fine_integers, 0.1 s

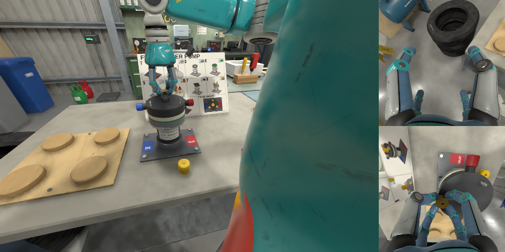R 400 -367 187, 0 -1 -100, -5 100 -1, 21, tips 0 -17 123, 17 0 123, 0 18 123, -17 0 123. L 450 314 284, 71 5 -71, 37 -88 30, 122, tips 0 68 123, 68 0 123, 0 -67 124, -68 0 123. Base. Head -58 35. Camera 123 -75 324, 43 -70 -57, -85 -53 0
40031,-36740,18694,775,-31370,153,2144,0,-1681,12260,1740,0,12315,0,1803,12293,-1700,0,12257,45001,31367,28393,26863,7110,11322,12238,0,6840,12335,6794,0,12348,0,-6738,12367,-6812,0,12334,0,0,0,-10130,6093

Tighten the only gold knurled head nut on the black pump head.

40032,-36786,18757,-6448,-30754,60,587,0,-1106,11988,586,-100,11756,100,816,11842,-701,-100,11800,45001,31345,28391,26867,7108,11320,12280,0,6842,12381,6814,0,12340,0,-6685,12354,-6741,0,12374,3,-4,1,-10106,6099
